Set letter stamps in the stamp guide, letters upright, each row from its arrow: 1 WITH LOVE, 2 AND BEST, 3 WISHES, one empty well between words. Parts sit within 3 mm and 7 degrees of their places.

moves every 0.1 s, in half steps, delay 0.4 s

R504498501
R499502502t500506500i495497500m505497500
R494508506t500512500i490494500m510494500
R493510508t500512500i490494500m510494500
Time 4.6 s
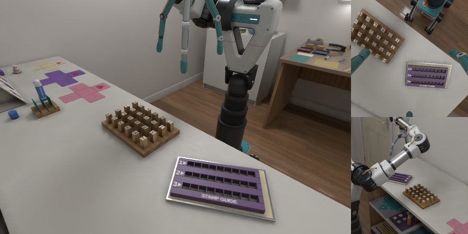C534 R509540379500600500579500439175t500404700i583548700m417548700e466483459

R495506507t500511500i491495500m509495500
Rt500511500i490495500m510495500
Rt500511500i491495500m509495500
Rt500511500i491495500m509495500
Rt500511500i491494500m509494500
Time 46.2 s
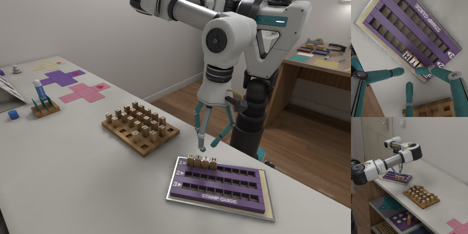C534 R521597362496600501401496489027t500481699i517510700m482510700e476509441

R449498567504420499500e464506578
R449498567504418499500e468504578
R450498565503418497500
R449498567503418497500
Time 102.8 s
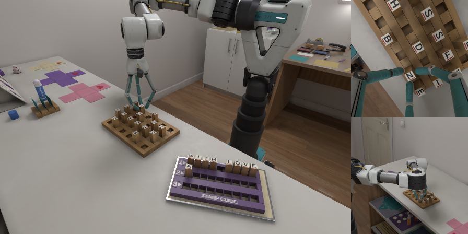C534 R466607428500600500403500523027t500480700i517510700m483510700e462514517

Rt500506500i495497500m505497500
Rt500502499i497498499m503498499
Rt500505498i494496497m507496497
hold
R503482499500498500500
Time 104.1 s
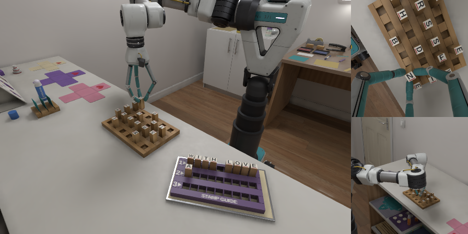C534 R468594424500600500400500509018t500485700i514508699m487508700e463509515

R568498391500420500500
R568498391498418499500
R570498391498416499500e515492385
R570496391498416499500e521494387
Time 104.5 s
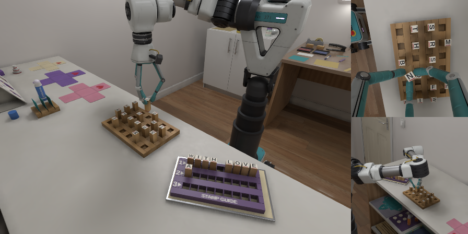C534 R478591408499600501405500469018t500485700i514508700m487508700e462501496

R570498391500414500500e527500382
R568498391500414500500e532504386
R568498392500416500500
R568498392498420499500
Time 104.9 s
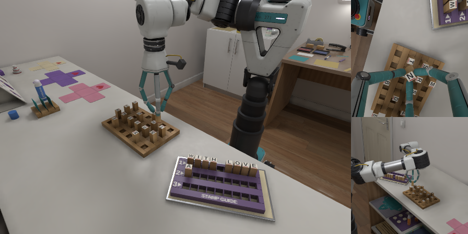C534 R489591389499600500430500428018t500485699i513508700m486508700e464499475

R568496391498422499500i494497498m505495498
R568500392498426499500e551518397
R568502392498430499500
R562508401498438499500
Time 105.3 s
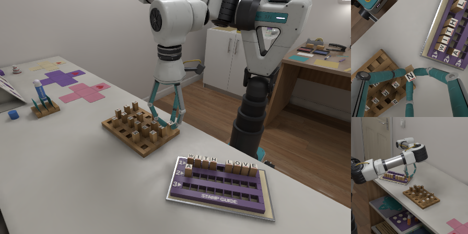C534 R500591371499600501472501404018t500485699i513508700m486508700e471500455

R555512416497448501500
R540512440497462501500
R524508468499478502500
hold
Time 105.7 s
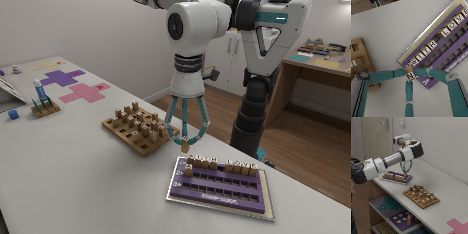C534 R511591353500600500513500401018t500485699i513508700m486507700e480503438

hold
R502498501498500499500
hold
hold
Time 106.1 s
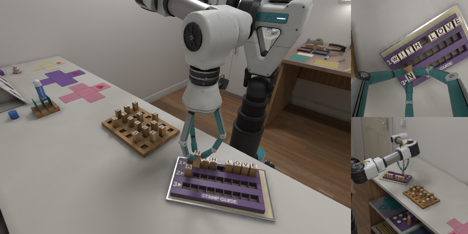C534 R515593345500600500529501404018t500485699i513508700m486507700e485506431

R502508501498498499500
R502522501498496499500
R502536501i495496498m506497498e496520499
R502546501e500520494
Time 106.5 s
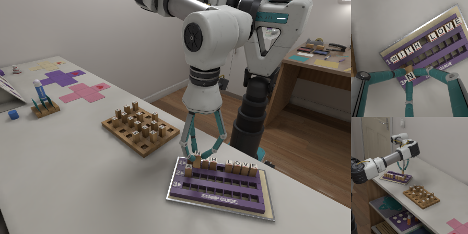C534 R515593345500600500530500404018t500485699i513508700m486507700e485506431

R504544501e500522494
R504540501e500522494
R504536501
R502532501
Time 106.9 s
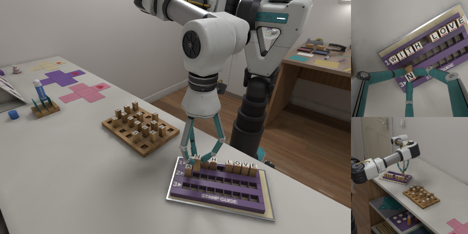C534 R515598345500600499531499405018t500485699i513508700m486508700e484509431

R502522501
R502510501
hold
hold
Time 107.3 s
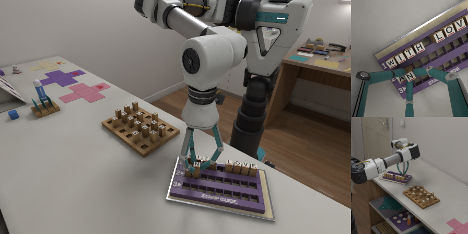C534 R515605345500600499531499405018t500485699i513508700m486508700e484512430

hold
Rt500504499i495498498m506495498
hold
R502498501
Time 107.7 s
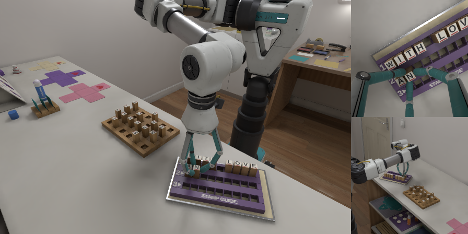C534 R515607345500600499531499405018t500485699i513508700m486508700e484513430

hold
hold
Rt500502499i498499499m503498499
Rt500501500i500500501m500500501
Rt500499500i501500500m499500500
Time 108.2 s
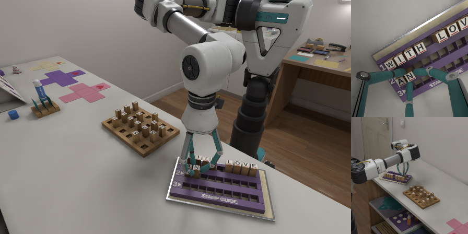C534 R515607345500600499531499405018t500485700i513508699m486508700e484513430

Rt500498500i501501500m499501500
Rt500497500i502501499m498501499
Rt500497500i503502500m498501500
Ri502501500m498501500
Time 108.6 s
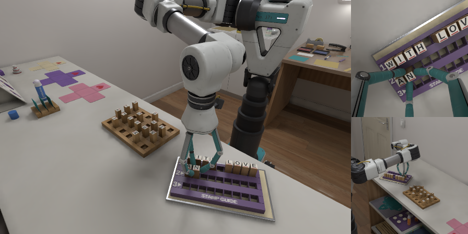C534 R515607345500600499531499405020t500484700i514508700m485508701e484513430

Rm499501500
R501484503
R501460504500498500500
R488444521500494500500
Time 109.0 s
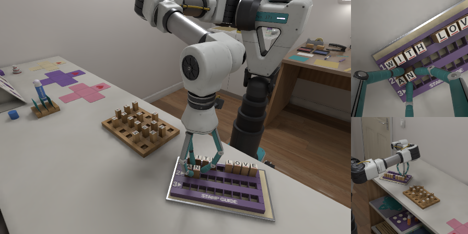C534 R515607345500600499531499405026t500480700i517510700m483510700e484513430

R467444552500490500500
R444458582500486500500e444476580
R428476602502482501500e434484602
R423490611502478501500e437492605
R422496612502476501500e442496611
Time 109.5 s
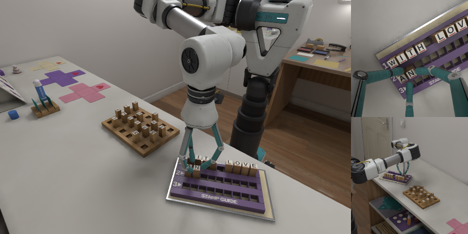C534 R514601347500600499533499406027t500480700i517510700m483510700e481509434

R422498612502476501500e446500617
R422498612502476501500e452508617
R424498613502476501500e457512621
R424498613502474501500e464514625
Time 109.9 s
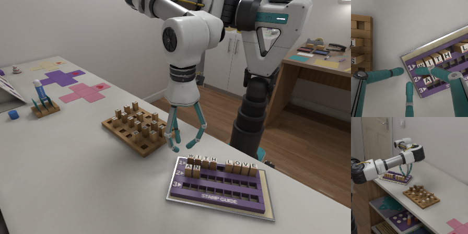C534 R502597363500600499543499410027t500480700i517510700m483510700e470507452

R422498612502474501500
R420496612502476501500
R425500611502478501500e485516620
R426504607502478501500e495518615
